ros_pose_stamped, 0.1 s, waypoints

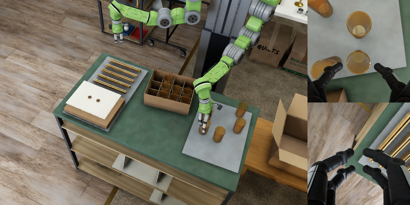R 268 -616 148, 0 0 -100, 81 59 0, 15, tips 19 -15 146, 18 15 147, -18 15 146, -18 -15 147. L 615 145 144, 4 34 -94, 99 -14 -1, 126, tips 18 98 131, 18 -104 128, -18 -40 147, -18 39 147. Base. Camera 1588 208 1482, -56 -23 -79, -42 91 3
right_pose: {position: {x: 0.2685, y: -0.6158, z: 0.1476}, orientation: {x: -0.453, y: -0.891, z: -0.001, w: 0.001}}
right_gripper: {position: 0.0148}
right_thumb: {thumb_x: 0.0187, thumb_y: -0.0154, thumb_z: 0.1464}
right_index: {index_x: 0.0184, index_y: 0.0154, index_z: 0.1468}
right_middle: {middle_x: -0.0184, middle_y: 0.0152, middle_z: 0.1462}
right_ring: {ring_x: -0.0184, ring_y: -0.0152, ring_z: 0.1467}
left_pose: {position: {x: 0.6153, y: 0.1447, z: 0.1444}, orientation: {x: -0.745, y: -0.644, z: -0.127, w: 0.116}}
left_gripper: {position: 0.1261}
left_thumb: {thumb_x: 0.0184, thumb_y: 0.0982, thumb_z: 0.1308}
left_index: {index_x: 0.0184, index_y: -0.1036, index_z: 0.1280}
left_middle: {middle_x: -0.0184, middle_y: -0.0395, middle_z: 0.1467}
left_ring: {ring_x: -0.0184, ring_y: 0.0394, ring_z: 0.1467}
base: {forward: 0.0000, left: 0.0000, turn_left: 0.000}

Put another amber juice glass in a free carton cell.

right_pose: {position: {x: 0.2682, y: -0.6160, z: 0.1471}, orientation: {x: -0.451, y: -0.893, z: -0.001, w: 0.001}}
right_gripper: {position: 0.0145}
right_thumb: {thumb_x: 0.0187, thumb_y: -0.0155, thumb_z: 0.1464}
right_index: {index_x: 0.0184, index_y: 0.0158, index_z: 0.1468}
right_middle: {middle_x: -0.0184, middle_y: 0.0160, middle_z: 0.1462}
right_ring: {ring_x: -0.0184, ring_y: -0.0153, ring_z: 0.1467}
left_pose: {position: {x: 0.6146, y: 0.1442, z: 0.1442}, orientation: {x: -0.746, y: -0.643, z: -0.130, w: 0.115}}
left_thumb: {thumb_x: 0.0184, thumb_y: 0.0985, thumb_z: 0.1304}
left_middle: {middle_x: -0.0184, middle_y: -0.0392, middle_z: 0.1468}
left_ring: {ring_x: -0.0184, ring_y: 0.0401, ring_z: 0.1466}
base: {forward: 0.0003, left: -0.0003, turn_left: 0.001}
